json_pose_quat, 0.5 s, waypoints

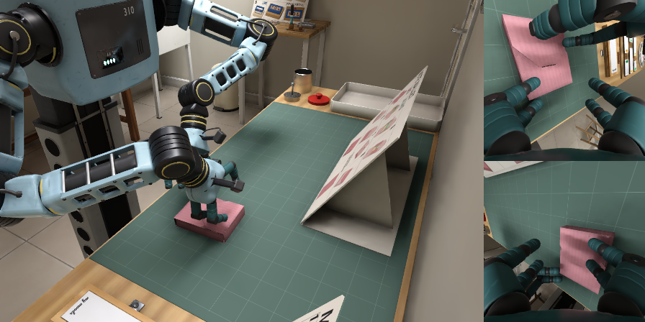R 439 -100 75, 5 58 -81, 8 -82 -57, 66, tips 19 -41 125, 19 41 126, -19 42 126, -19 -41 126. L 344 -97 67, 25 -63 -73, -18 -77 61, 66, tips 19 41 125, 19 -41 126, -19 -41 126, -19 41 126. Base. Camera 757 -598 552, -40 74 -55, 88 47 -1
{"right": {"position": [0.439, -0.100, 0.075], "rotation": [0.302, -0.952, -0.030, -0.036], "gripper": 0.066, "thumb": [0.019, -0.041, 0.125], "index": [0.019, 0.041, 0.126], "middle": [-0.019, 0.042, 0.126], "ring": [-0.019, -0.041, 0.126]}, "left": {"position": [0.344, -0.097, 0.067], "rotation": [0.333, 0.930, -0.043, 0.150], "gripper": 0.066, "thumb": [0.019, 0.041, 0.125], "index": [0.019, -0.041, 0.126], "middle": [-0.019, -0.041, 0.126], "ring": [-0.019, 0.041, 0.126]}, "base": [0.000, 0.000, 0.000]}

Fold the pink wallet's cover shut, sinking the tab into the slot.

{"right": {"position": [0.437, -0.188, 0.111], "rotation": [0.302, -0.953, -0.024, -0.002], "gripper": 0.081, "thumb": [0.019, -0.049, 0.131], "index": [0.019, 0.049, 0.131], "middle": [-0.019, 0.049, 0.131], "ring": [-0.019, -0.049, 0.131]}, "left": {"position": [0.385, -0.018, 0.108], "rotation": [0.305, 0.951, 0.004, 0.042], "gripper": 0.081, "thumb": [0.019, 0.048, 0.131], "index": [0.019, -0.048, 0.131], "middle": [-0.019, -0.048, 0.131], "ring": [-0.019, 0.049, 0.131]}}
